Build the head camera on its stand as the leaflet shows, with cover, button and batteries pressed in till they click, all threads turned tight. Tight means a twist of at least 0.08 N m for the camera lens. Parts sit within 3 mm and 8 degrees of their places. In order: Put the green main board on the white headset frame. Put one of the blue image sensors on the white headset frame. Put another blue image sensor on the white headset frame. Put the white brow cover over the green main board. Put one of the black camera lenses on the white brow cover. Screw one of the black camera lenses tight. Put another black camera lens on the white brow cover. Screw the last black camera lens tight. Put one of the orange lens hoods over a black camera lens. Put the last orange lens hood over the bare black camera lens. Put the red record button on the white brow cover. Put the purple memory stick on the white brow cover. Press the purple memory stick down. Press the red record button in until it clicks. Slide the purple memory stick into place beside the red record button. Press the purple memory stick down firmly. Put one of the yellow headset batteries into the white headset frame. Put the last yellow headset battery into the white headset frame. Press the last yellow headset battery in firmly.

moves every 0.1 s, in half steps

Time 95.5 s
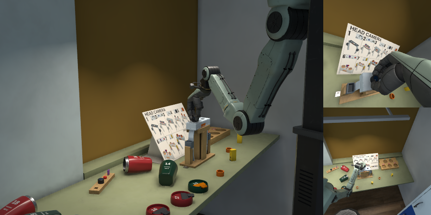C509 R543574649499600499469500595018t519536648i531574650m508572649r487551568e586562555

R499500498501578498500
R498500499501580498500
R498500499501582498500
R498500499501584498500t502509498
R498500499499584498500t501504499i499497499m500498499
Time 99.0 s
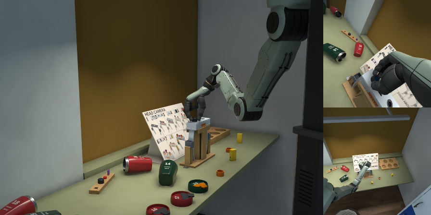C509 R543574649500600499403500523019t519537648i531575650m508575650r487549572e591551573

R499500498502584501500
R499500498502584499500r500501497
R501500498501582498500
R501500498500580500500r500501498
R498500499500578500500
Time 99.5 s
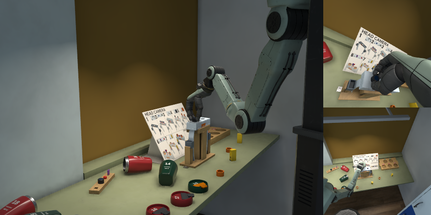C509 R543574648499600499448500585019t519537648i531575650m508575650r487551568e589561557

R498500499501578498500
R498500499501578498500
R499500498501578498500
R499500498501580498500
R498500499499582498500
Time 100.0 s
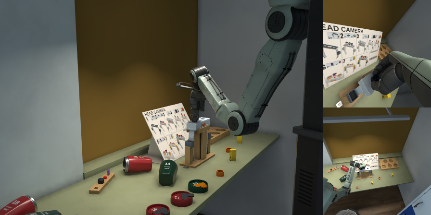C509 R543574648498600500520500598019t519537648i531575650m508574650r487551568e580561553

R498500499499584498500t501507498i500496499m500497499r500501500
R498502499499586498500t500502500i500499500m500499500r500501500
R498502499499586498500t500499500i500501500m500501500r500499500
R498500499499536498500r500499500
R498500499497464497500t501499500i500501500m500501500
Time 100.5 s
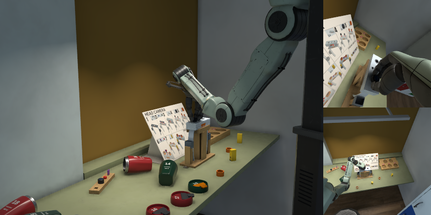C509 R542574648499600501567500574022t519535649i531576650m507576650r487551568e569554559

R502502499497422497500i500501500m500501500
R502500499500414500500t500497500i500504500m500504500
R502500499500414500500
R500500500500416500500r500500501
R499500502499420502500r500499506
